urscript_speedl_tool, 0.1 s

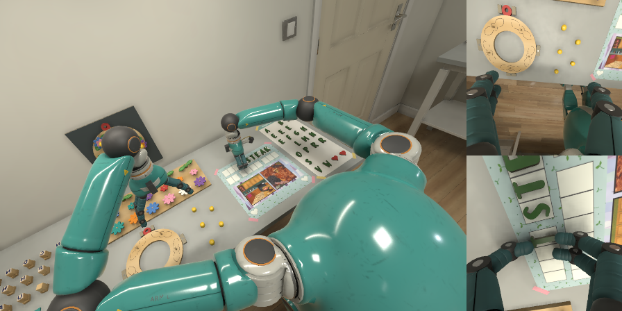R -90 710 673, 1 100 0, 35 -1 -94, 26, tips 0 -23 130, 12 22 131, -12 18 129. L -274 482 332, 1 100 0, 83 -1 56, 126, tips 0 75 145, 12 -74 147, -12 -74 147. Base. Camera 717, -12 69 71, 99 17 0

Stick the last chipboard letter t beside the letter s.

speedl(in_tool([0.000, 0.000, 0.016, 0.00, 0.00, 0.00]), a=5) # right
rq_move(233) # right
set_thumb([0.000, 0.000, 0.000]) # right
set_index([0.000, 0.000, 0.000]) # right
set_middle([0.000, 0.000, 0.000]) # right
speedl(in_tool([0.000, 0.000, 0.000, 0.00, 0.00, 0.00]), a=5) # left
rq_move(0) # left
set_thumb([0.000, 0.000, 0.000]) # left
set_index([0.000, 0.000, 0.000]) # left
set_middle([0.000, 0.000, 0.000]) # left
set_base([0.000, 0.000, 0.00])
